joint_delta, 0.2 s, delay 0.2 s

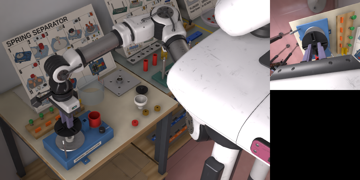R joints 33 104 -94 114 -79 80 -11, 651 181 135, 0 0 -100, 100 1 0, 19. Torso joints 644. Base. Camera -70 582 989, 53 -53 -67, -70 -71 0

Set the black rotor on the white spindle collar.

R495489483503481486507481 B500500500
